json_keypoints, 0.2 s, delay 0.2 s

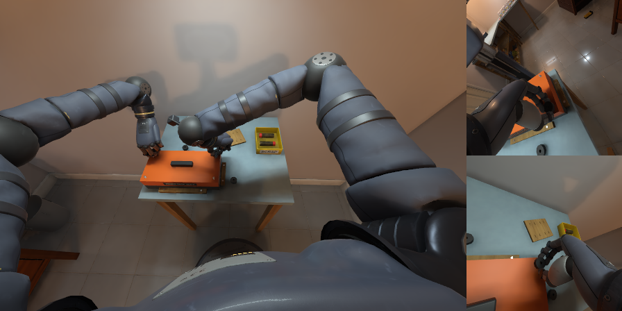R 477 -45 82, -5 6 -100, 67 -74 -8, 13, tips 11 33 123, 25 64 125, 6 57 123, -10 43 56, -22 42 51. L 544 189 83, 8 -2 -100, 98 -17 8, 11, tips 19 -31 124, 24 -64 126, 5 -50 123, -10 -43 56, -22 -42 50. Base. Head -14 55. Camera 120 -21 564, 56 -14 -82, -24 -97 0
{"right": {"points": [482.7, -51.4, 201.6, 465.6, -32.5, 83.2, 487.7, -56.7, 80.7], "thumb": [11.0, 32.5, 122.9], "index": [24.6, 63.6, 125.2], "middle": [5.9, 57.0, 123.0], "ring": [-10.1, 43.5, 55.8], "little": [-22.1, 42.1, 51.0]}, "left": {"points": [534.0, 191.2, 202.4, 558.9, 185.9, 84.1, 528.3, 191.2, 81.5], "thumb": [18.6, -30.9, 123.9], "index": [23.7, -64.4, 126.4], "middle": [5.4, -50.0, 122.5], "ring": [-10.4, -43.2, 55.6], "little": [-22.1, -41.7, 50.4]}, "base": [0.0, 0.0, 0.000], "head": [-0.243, 0.959]}

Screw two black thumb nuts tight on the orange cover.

{"right": {"points": [484.7, -48.6, 202.3, 471.7, -34.3, 83.5, 485.2, -49.0, 81.9], "thumb": [23.3, 49.3, 117.0], "index": [21.4, 52.1, 122.0], "middle": [5.9, 54.0, 122.0], "ring": [-10.2, 43.7, 55.6], "little": [-21.7, 42.1, 51.1]}, "left": {"points": [533.7, 197.1, 202.5, 558.5, 193.6, 84.2, 528.8, 198.2, 81.7], "thumb": [17.9, -30.0, 124.0], "index": [23.7, -65.5, 126.6], "middle": [5.5, -51.2, 122.7], "ring": [-10.8, -42.8, 55.3], "little": [-21.6, -41.7, 50.3]}, "base": [0.2, 0.0, 0.000]}
